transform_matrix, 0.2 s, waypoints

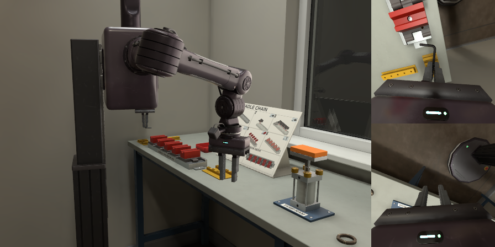R 284 -370 140, 0 0 -100, -70 72 0, 26. L 192 666 115, -1 -6 -100, -100 10 0, 5. Base. Camera -91 -1288 471, 25 95 -17, 97 -26 0
right matrix: -0.718 -0.696 -0.001 0.284 -0.696 0.718 -0.001 -0.370 0.001 0.000 -1.000 0.140; gripper: 0.026
left matrix: -0.098 -0.995 -0.005 0.192 -0.993 0.099 -0.064 0.666 0.064 -0.001 -0.998 0.115; gripper: 0.005
base: 0.000 0.000 0.000

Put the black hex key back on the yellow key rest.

right matrix: -0.717 -0.697 -0.001 0.284 -0.697 0.717 0.000 -0.370 0.001 0.000 -1.000 0.140
left matrix: 0.094 -0.996 -0.008 0.184 -0.995 -0.093 -0.031 0.694 0.030 0.011 -0.999 0.100; gripper: 0.000
